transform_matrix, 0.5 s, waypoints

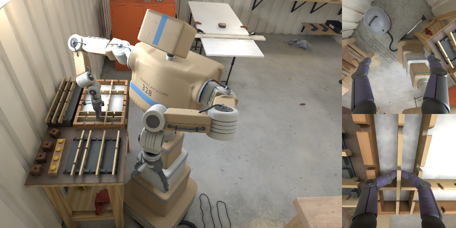R 139 -419 55, -2 -2 -100, -77 -64 3, 5, tips 0 -11 144, 0 10 146. L 404 211 335, 0 0 -100, 0 -100 0, 126, tips 0 75 146, 0 -74 147. Base. Camera 779 495 1137, -62 -37 -69, -58 81 8
right matrix: 0.639 -0.769 -0.023 0.139 -0.769 -0.639 -0.022 -0.419 0.002 0.032 -0.999 0.055; gripper: 0.005; thumb: 0.000 -0.011 0.144; index: 0.000 0.010 0.146
left matrix: 1.000 0.000 -0.002 0.404 0.000 -1.000 0.000 0.211 -0.002 0.000 -1.000 0.335; gripper: 0.126; thumb: 0.000 0.075 0.146; index: 0.000 -0.074 0.147
base: 0.000 0.000 0.000

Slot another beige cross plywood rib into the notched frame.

right matrix: 0.356 -0.935 0.002 0.192 -0.935 -0.356 -0.003 -0.397 0.003 -0.001 -1.000 0.088; gripper: 0.026; thumb: 0.000 -0.020 0.146; index: 0.000 0.022 0.146
left matrix: 1.000 0.000 -0.001 0.403 0.000 -1.000 -0.001 0.211 -0.001 0.001 -1.000 0.336
